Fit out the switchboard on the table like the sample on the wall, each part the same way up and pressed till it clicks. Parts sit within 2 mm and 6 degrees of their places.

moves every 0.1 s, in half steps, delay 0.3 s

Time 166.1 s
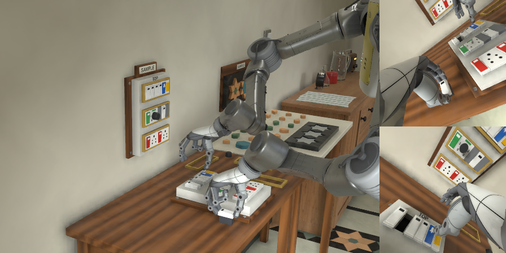C517 R508641610485599509415483549068t512509634i526593636m507593635r489544571e570560668 L529649540500600500590500456039t514479634i526424635m507424635r489454560e593582452

R510498568496502495500e516482554 L478466559t503468491
R514498594496502493500e524474572 L470458580500502500500t503468491
R516498614495504491500e534470586 L463456599500504500500t503468491
R518500622493504490500e541470588 L459462608500504500500t503468491
R518498624493504490500e547466586 L458474611500504500500t503468491
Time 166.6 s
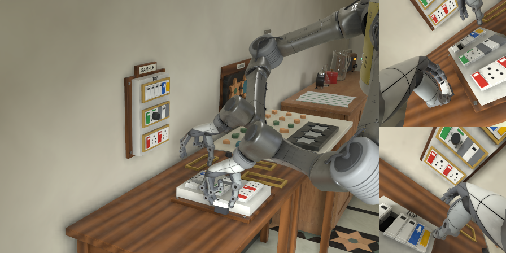C517 R509641620487599507415485550083t511501634i526601636m507601635r489544571e573558675 L525644550500600500590500456039t514479634i526424635m507424635r489454560e587583457

R519500618495504491500e545468574 L459484606t503468491
R515502606496504493500e541474559 L463492599502504501500t503468491
R513512586496502495500e536486543 L470496582t503468491m499515494
R510522560497502497500 L476498559t503468491
R508526533 L486500536t503468491
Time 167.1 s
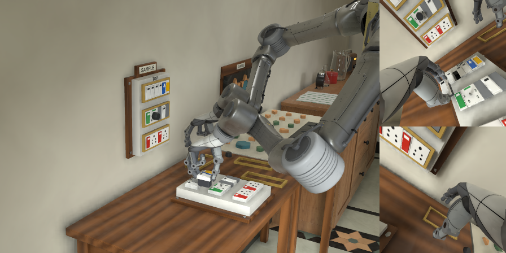C517 R514641652496600502416495554084t511501634i526601636m507601635r489544571e584550698 L514637578501600500588500453039t514479634i526424635m507424635r489454560e569589480

R503520511 L494506514t503468491
R502514499 L501506502t503468491
R501510496500500500500 Lt503468491
R501508498 Lt503468491
R502508499 Lt503468491
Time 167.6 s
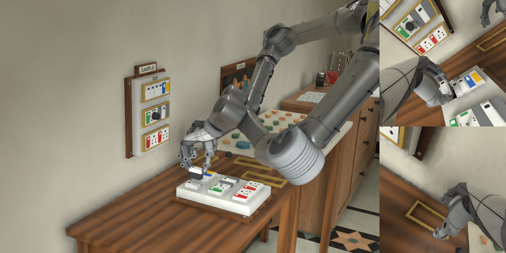C517 R516647664498600500416498555084t511501634i526601636m507601635r489544571e591550705 L509638590500600501588500452039t514479634i526424635m507424635r489454560e562591494

Lt503468491
Lt503468491
Lt503468491
Lt503468491
Lt503468491
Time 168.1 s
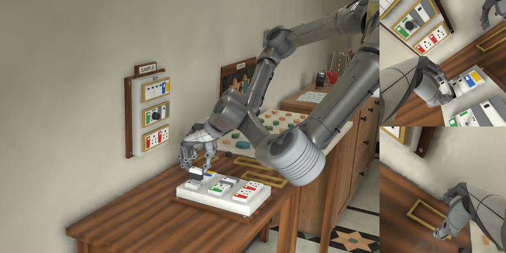C517 R515649664499600500416499555084t511501634i526601636m507601635r489544571e591552704 L509638590500600501588501452039t514479634i526424635m507424635r489454560e563591494

Lt503468491
Lt503468491
L501498498t503468491
Lt503468491
Lt503468491
Lt503468491
Lt503468491
Lt503468491m499515495
L500502500500502500500t503468491
L499504498t503468491
L501508498t503468491
L504512499t503468491
L502514499t503468491
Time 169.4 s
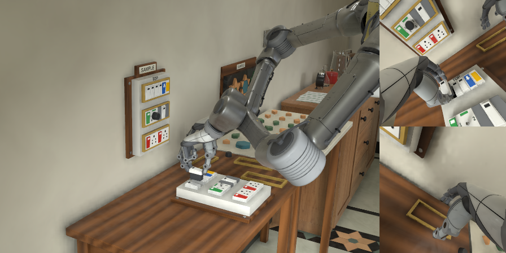C517 R515649664499600500416499555084t511501634i526601636m507601635r489544571e591552704 L509639590500600501587501451039t514479634i526424635m507424635r489454560e563591494

L502514499t503468491
L502516499t503468491
L502520499t503468491
L502520499t503468491
L501518498t503468491
